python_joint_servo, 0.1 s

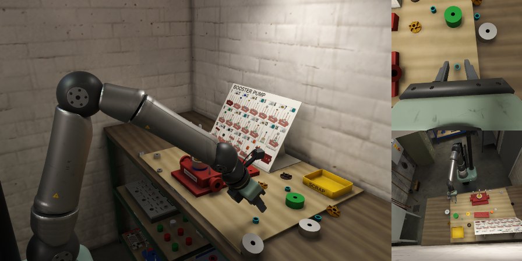R joints -10 12 -30 115 40 26 -51, 573 -122 78, 58 1 -82, 1 -100 0, 37. Torso joints 322. Base. Camera 27 -688 597, 48 80 -35, 85 -52 -1
arm.servo_j([-0.170, 0.212, -0.523, 2.001, 0.704, 0.456, -0.885])
arm.gripper.move(0.037)
torso.move(0.322)
base.move(0.000, 0.000, 0.000)

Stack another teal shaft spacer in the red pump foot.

arm.servo_j([-0.157, 0.221, -0.510, 2.009, 0.727, 0.444, -0.908])
